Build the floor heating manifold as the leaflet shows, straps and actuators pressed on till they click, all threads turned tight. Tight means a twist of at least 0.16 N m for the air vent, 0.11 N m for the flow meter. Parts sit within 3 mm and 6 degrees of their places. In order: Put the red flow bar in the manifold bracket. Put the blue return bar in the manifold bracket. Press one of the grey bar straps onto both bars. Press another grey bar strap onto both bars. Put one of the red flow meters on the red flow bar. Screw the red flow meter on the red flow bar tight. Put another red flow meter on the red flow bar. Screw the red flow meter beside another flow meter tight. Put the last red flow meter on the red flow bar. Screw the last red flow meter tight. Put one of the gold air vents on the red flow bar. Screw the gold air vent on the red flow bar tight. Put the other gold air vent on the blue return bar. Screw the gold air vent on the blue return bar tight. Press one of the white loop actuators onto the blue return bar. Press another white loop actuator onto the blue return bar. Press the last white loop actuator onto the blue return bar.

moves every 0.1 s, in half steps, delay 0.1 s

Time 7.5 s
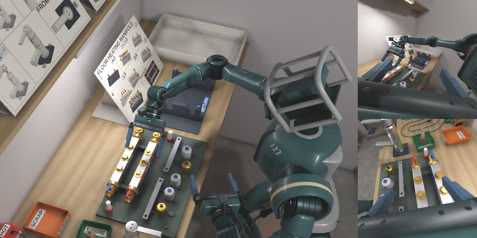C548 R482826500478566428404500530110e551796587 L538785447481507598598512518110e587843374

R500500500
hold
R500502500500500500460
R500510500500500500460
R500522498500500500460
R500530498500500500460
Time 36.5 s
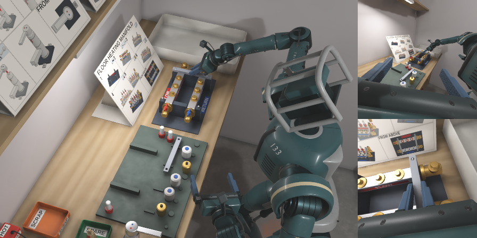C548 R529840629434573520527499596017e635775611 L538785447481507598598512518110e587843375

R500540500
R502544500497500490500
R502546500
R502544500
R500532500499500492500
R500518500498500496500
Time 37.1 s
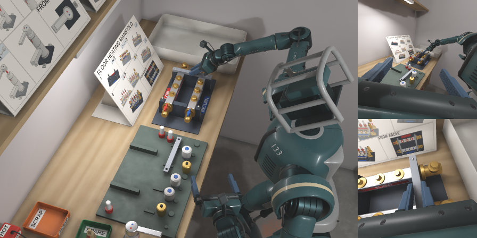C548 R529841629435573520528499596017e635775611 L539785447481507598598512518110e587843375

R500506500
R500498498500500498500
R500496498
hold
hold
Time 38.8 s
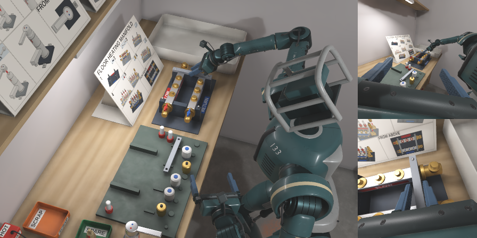C548 R529840629435573519528499596027e635775611 L538785447481507598598512518110e587843375

hold
R500482496500496500500
R499454492500490500500
R493438469500478500500
R487440436500466500500
R481456410500460500500
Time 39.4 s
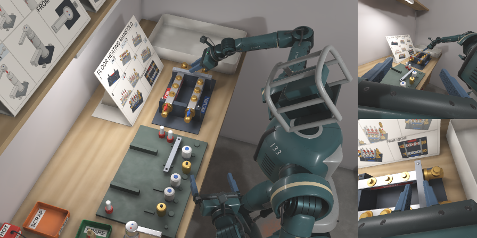C548 R528831624433573511515499599027e638773609 L538785447481507598598512518110e587843375

R479478395500458500500e487516507
R477498389500458502500
R478508387498456502500
R480512385498456500500
R479514389500458500500
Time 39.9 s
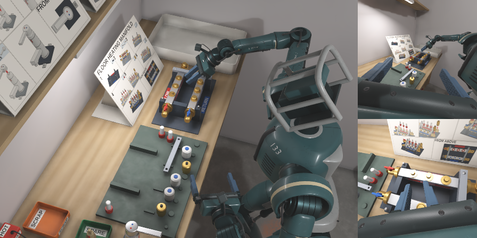C548 R522827594434573483475500597027e631777612 L538785447481507598598512518110e587843375

R479516389500458502500
R481516389498458502500
R483514390498458500500
R483514390500458500500
R481516389498458500500
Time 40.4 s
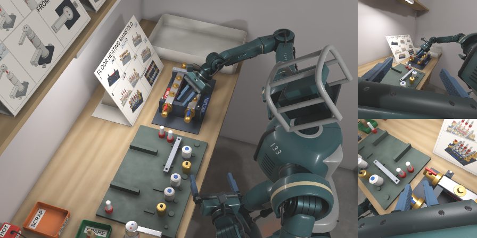C548 R517831563446572457439500579027e613784615 L538785447481507598598512518110e587843375

R483516390498456500500
R485516392498458500500
R485518396500460502500
R486524406500462502500e414530477
R490530423498466500500
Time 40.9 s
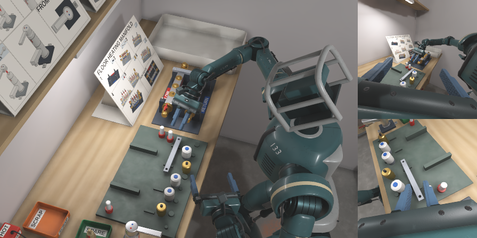C548 R512836534467571438412501548027e588794612 L538785447481507598598512518110e587843375

R494534445498472500500
R497538470500480500500
R499528486500488500500
R500512496
hold
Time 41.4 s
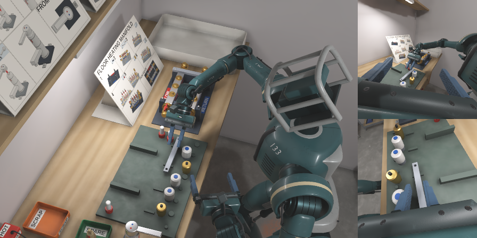C548 R511845523480571432405502530027e579799608 L538785447481507598598512518110e587843375

R500500500500500500500
R500500500
R500510500
R500528502
R500538502
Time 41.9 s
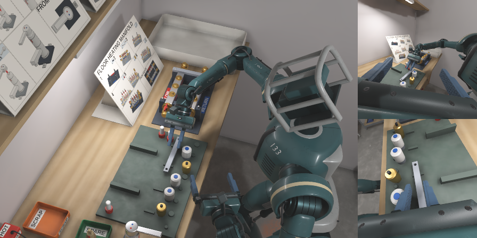C548 R511848523480571432404502529027e579800607 L538785447481507598598512518110e587843375

R500540500
R500534500
R500524500
R500514500
hold
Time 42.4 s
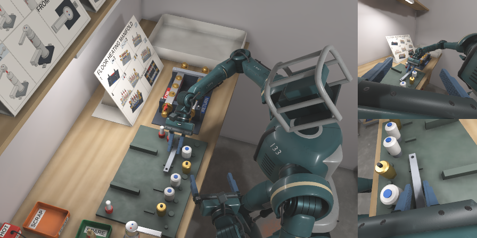C548 R511856523480571432404502530027e579803607 L538785447481507598598512518110e587843375

hold
R500500500500500500472
hold
hold
hold
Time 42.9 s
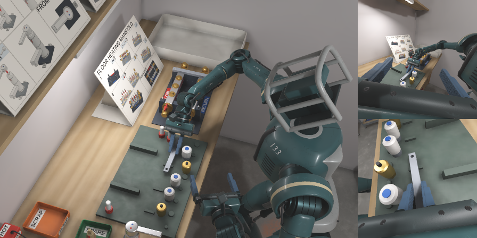C548 R511856523480571432404502530018e579803607 L538785447481507598598512518110e587843375

hold
hold
R500476502500506500500
R497452506500514500500
R498436516500528502500
R499428528500540500500
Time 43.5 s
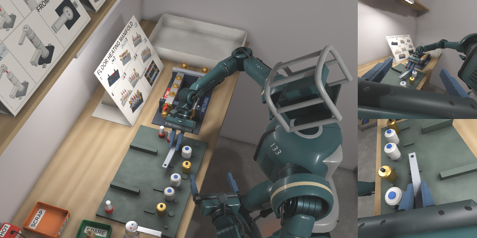C548 R511847525472571435409501541017e582799609 L538785447481507598598512518110e587843375

R502428542500544500500
R502434555500546500500
R505442565498548500500
R507448571498548500500
R508452573500548500500
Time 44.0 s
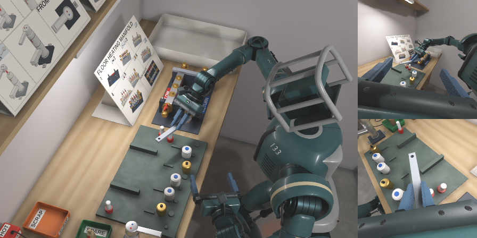C548 R512830541447571454435501576017e598789614 L538785447481507598598512518110e587843375

R510454577500550498500
R510460581500548500500
R511466586500548500500
R513478588500548500500
R515490588500548500500
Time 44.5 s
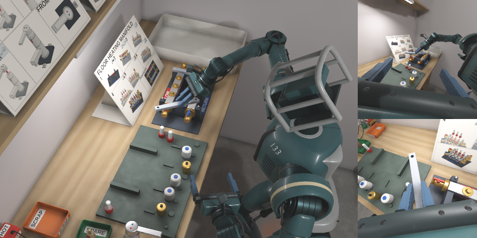C548 R515819564432571483477500597017e614783615 L538785447481507598598512518110e587843375

R514516580500548500500
R511540568500546500500e516502500
R507554545500540498500
R505554527500534500500
R505550515500528500500
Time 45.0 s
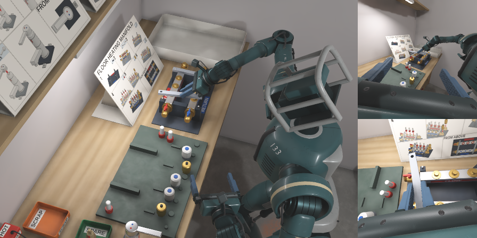C548 R518829580431571512517500599017e618783615 L538785447481507598598512518110e587843375

R501538506500522500500
R500522502500512500500
R500506500500504500500
hold
hold
